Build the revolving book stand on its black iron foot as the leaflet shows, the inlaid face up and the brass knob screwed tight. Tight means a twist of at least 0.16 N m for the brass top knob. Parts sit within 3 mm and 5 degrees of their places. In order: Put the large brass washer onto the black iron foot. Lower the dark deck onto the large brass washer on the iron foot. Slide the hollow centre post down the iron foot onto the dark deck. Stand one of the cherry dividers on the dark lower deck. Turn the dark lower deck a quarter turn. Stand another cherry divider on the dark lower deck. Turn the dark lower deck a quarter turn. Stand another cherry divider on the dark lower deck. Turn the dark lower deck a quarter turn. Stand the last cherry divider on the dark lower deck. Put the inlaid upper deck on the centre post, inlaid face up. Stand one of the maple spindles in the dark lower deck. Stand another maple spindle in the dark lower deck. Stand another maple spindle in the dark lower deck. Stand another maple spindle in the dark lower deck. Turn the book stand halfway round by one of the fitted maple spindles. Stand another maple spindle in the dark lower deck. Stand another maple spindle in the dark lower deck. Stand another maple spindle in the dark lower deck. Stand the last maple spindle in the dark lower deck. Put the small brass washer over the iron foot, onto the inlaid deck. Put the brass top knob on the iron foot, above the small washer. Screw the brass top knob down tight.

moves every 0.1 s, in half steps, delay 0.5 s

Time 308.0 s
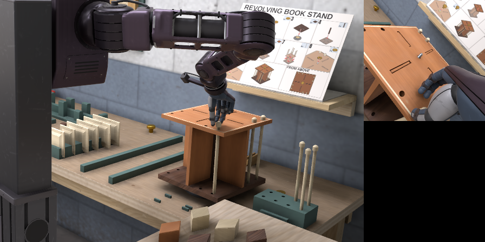C516 R532609636500600500549500587025t512520604i520558605m505558605r492534555l482533550e543536558

R500498498
R502498500
hold
R500500500
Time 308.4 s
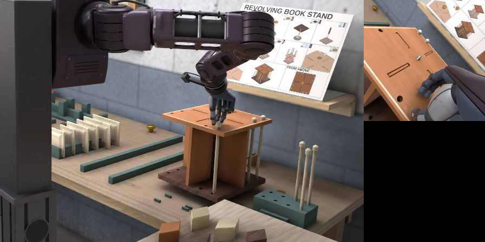C516 R533609637500600500549500587025t512520604i520558605m505558605r492534555l482533550e543536559

R500500498t500501500
hold
hold
R496498502
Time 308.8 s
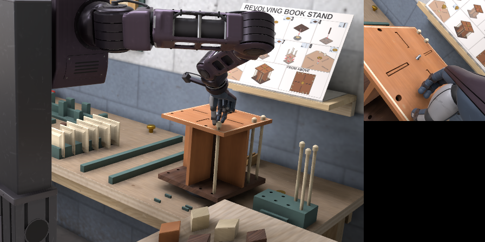C516 R534609637500600500549500587025t513520604i520558605m505558605r492534555l482533550e543536559

R490498505
R488498505
hold
hold
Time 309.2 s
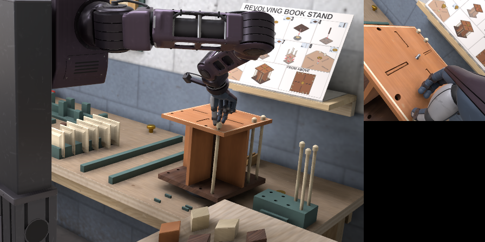C516 R534609636500600500549500587025t513521604i520558605m505558605r492534555l482533550e543536558

R498500500
hold
R498496500
R498478500
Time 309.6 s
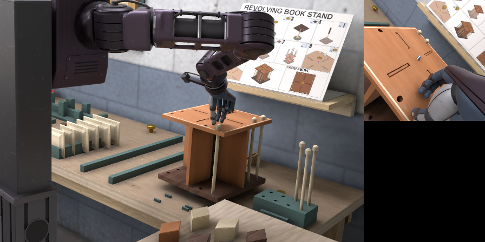C516 R533609637500600500549500587024t513521604i520558605m505558605r492534555l482533550e543536559

R502458500e498468494
R520446495
R545448491t500499500i500501500
R575468485
R597492481
R607514479e500514470
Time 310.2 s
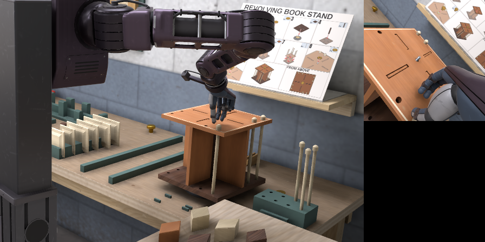C516 R533606637500600500549500587024t513521604i520558605m505558605r492534555l482533550e543534558

R609526480
R605532481e501526490
R605532481e502532500
R605532481
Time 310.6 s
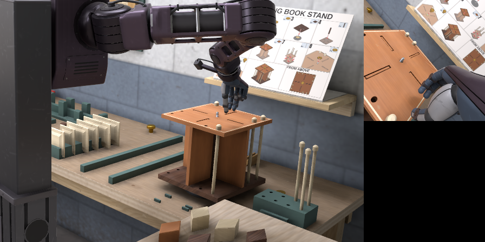C516 R546599634500600500549500587026t513520604i520559605m505558605r492534555l482533550e542528552

R607530481
R603524483
R595520483
R577516487
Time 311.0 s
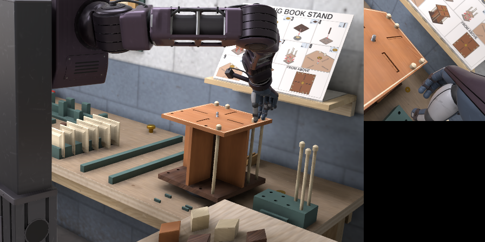C516 R567605630500600500549500587026t513520604i520559605m505558605r492534555l482533550e542533550

R555510490
R528504496
hold
hold
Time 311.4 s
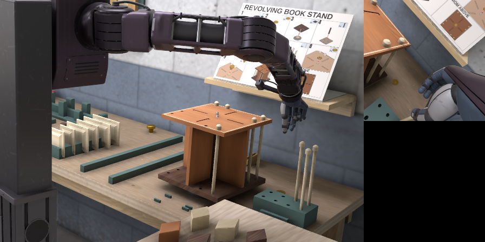C516 R588610627500600500549500587026t513520604i520559605m505558605r492534555l482533550e543541555

R496498500500500500500
hold
R496500500
R494506500
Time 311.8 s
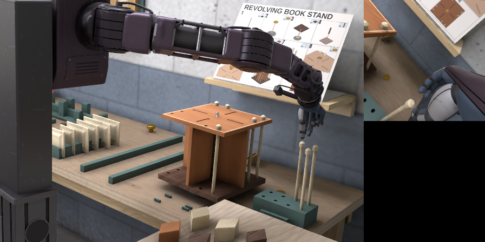C516 R596612625500600500549500587026t513520604i520559605m505558605r492534555l482533550e543546559

R494518502
R494526506
R494528506
R494528502
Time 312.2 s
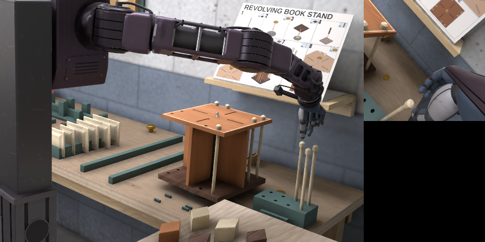C516 R596612625500600500549500587026t513520604i520559605m505558605r492534555l482533550e543546559

R496524500
R496518500
R498508500
hold
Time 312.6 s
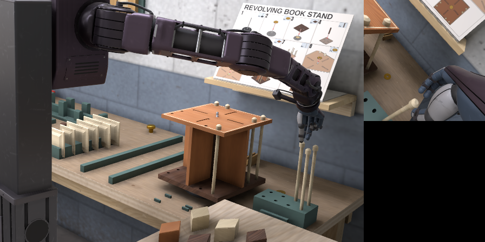C516 R596617626500600500549500587026t513520604i520559605m505558605r492534555l482533550e542549561

hold
Rt500505500i500496500m500495500
hold
Rt500505500i500496500m500495500
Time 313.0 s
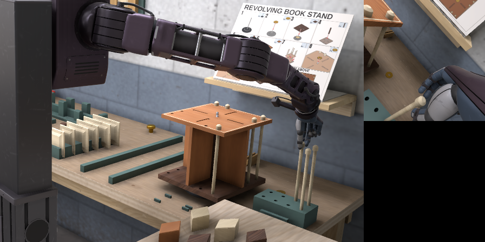C516 R595621626500600500549500587026t513520604i520559605m505558605r492534555l482533550e542552562

Rt500504500i500496500m500495500
Rt500504500i500496500m500495500
Rt500504500i500496500m500494500
Rt500499500i500496500m500494500
Ri500496500m500499499
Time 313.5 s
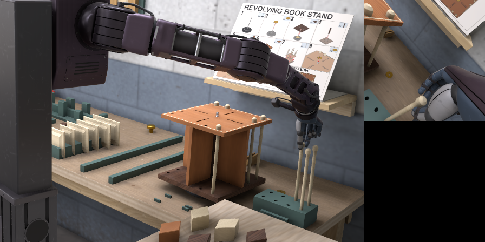C516 R595621626500600500549500587018t513524604i520555605m505554605r492534555l482533550e542552562

Ri500495500
Ri500495500
Rt500505499i500500499m500497500
Rt501510498i499499499m500495499r500500499l501500499
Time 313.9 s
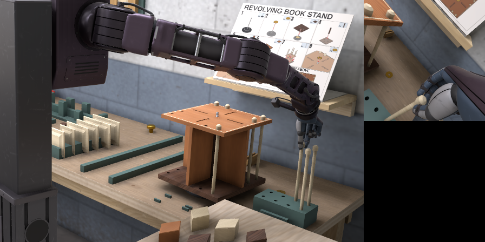C516 R595621626500600500549500587011t513526605i520551605m505549606r492534555l482533550e542552562

Rt501512497i499498498m500495498r500500497l501500498
Ri499496499
Rm499495498l501500498
Rt500509498r499500498l501500498
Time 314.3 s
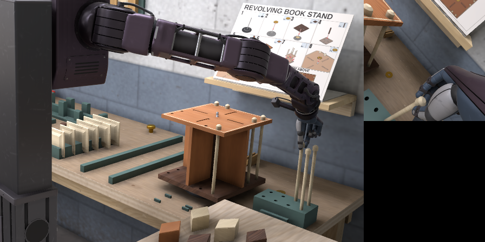C516 R595621626500600500549500587012t513523605i520547606m505548605r492534555l482533550e542552562

Ri499495498r499500498
hold
Rr500500498l500500498
hold
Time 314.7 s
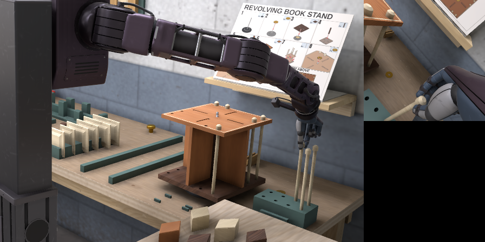C516 R595621626500600500549500587009t513526605i520549605m506548605r492534553l483533548e542552562

hold
R496498500r500501498l500501499
hold
R496496498
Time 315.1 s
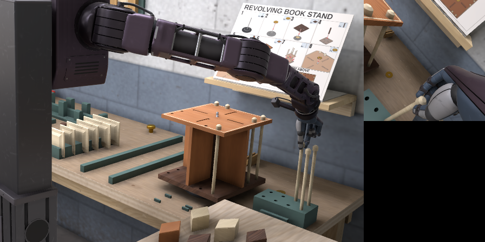C516 R595621626500600500549500587009t513526605i520548605m505547605r492534549l482533545e542552562

hold
Rr500501499l500501499
hold
R496494502
R496476502
R496454502
R494432502e507454485
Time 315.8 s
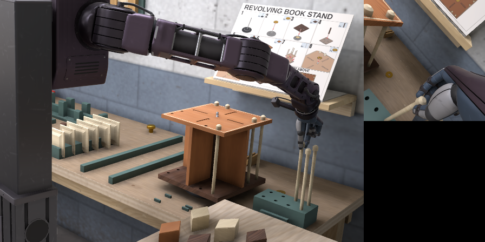C516 R595620626500600500549500587009t513526605i520548605m505547605r492536548l482534544e542551561

R490422503e505446482
R472410504
R452404505
R436398506t501510497m500494497
R428396507t501511497e493432460
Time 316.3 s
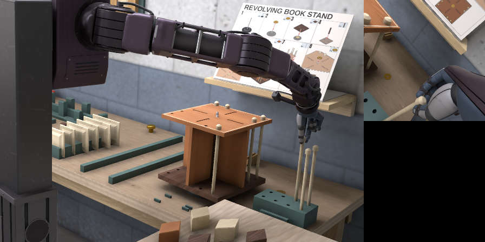C516 R595613626500600500549500587009t513526605i520548605m505547606r492536547l482535543e542546560

R424398507t501512496m500493496e489436463
R420400508t501513496i499495498e488442467
R418402508
R414404508
